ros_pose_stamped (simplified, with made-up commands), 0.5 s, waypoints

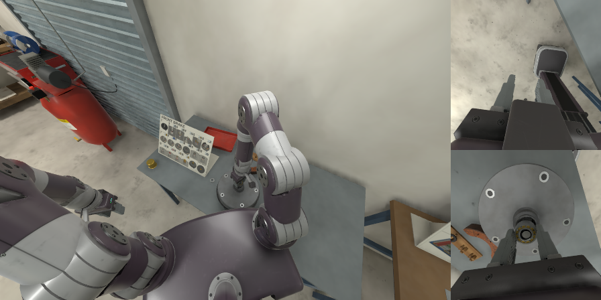R 322 -176 179, -1 0 -100, -42 91 0, 38. L 265 362 318, 1 0 -100, -6 -100 0, 40. Base. Camera 13 -17 931, 57 -15 -81, -25 -97 0
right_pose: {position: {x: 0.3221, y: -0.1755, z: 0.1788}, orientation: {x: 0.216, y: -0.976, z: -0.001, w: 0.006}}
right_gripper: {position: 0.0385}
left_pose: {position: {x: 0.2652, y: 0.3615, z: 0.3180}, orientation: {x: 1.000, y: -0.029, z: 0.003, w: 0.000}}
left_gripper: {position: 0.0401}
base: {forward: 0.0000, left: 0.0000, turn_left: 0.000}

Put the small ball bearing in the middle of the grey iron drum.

right_pose: {position: {x: 0.3223, y: -0.1752, z: 0.1483}, orientation: {x: 0.216, y: -0.976, z: -0.002, w: 0.005}}
right_gripper: {position: 0.0242}
left_pose: {position: {x: 0.2654, y: 0.3617, z: 0.3179}, orientation: {x: 1.000, y: -0.029, z: 0.003, w: 0.000}}
